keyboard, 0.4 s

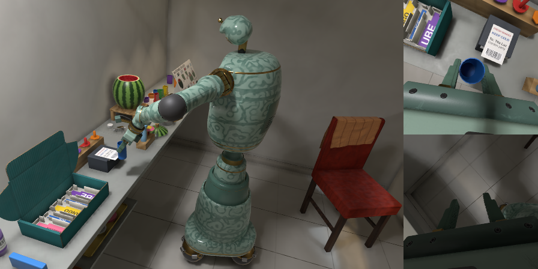R 186 784 1757, 36 86 38, 71 1 -70, 48. L -302 707 1046, -52 85 4, 8 0 100, 39. Base. Camera 888, 5 50 87, 100 -10 0

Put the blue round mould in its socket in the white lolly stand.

L> d11 r97 e3 x10
